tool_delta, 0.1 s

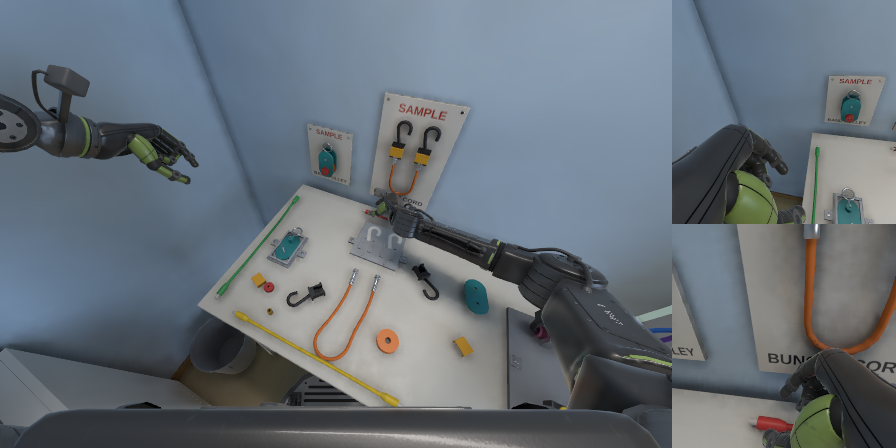R 137 563 545, -48 76 43, 55 -12 82, 22, tips 15 21 124, 15 72 125, 6 44 74, -10 40 66, -22 39 59. L -300 279 377, 51 86 6, 9 1 -100, 22, tips 15 -21 124, 15 -73 125, 6 -43 74, -10 -40 66, -22 -39 60. Base. Head 0 50. Camera 1389, 0 77 64, 100 0 0

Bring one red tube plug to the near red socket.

R499499504500500500495t500505500i500496500m500500500r500501499l500500500 L500500500500500500499t500500500i500501500m500500500r500500500l501500499 B500500500
